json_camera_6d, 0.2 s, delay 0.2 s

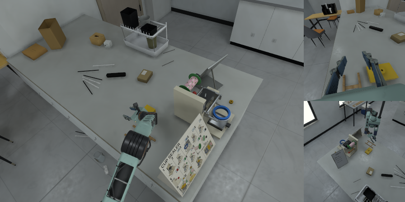R -160 80 1279, -57 -7 82, 59 -74 34, 62. Base. Camera 1243, -11 -61 -78
{"arm": {"position": [-0.160, 0.080, 1.279], "rotation": [-0.581, -0.674, -0.457, 0.586, -0.736, 0.339], "gripper": 0.062}, "base": [0.000, 0.000, 0.000]}

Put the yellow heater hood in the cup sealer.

{"arm": {"position": [-0.097, 0.086, 1.353], "rotation": [-0.476, -0.796, -0.374, 0.744, -0.592, 0.310], "gripper": 0.062}, "base": [0.000, 0.000, 0.000]}
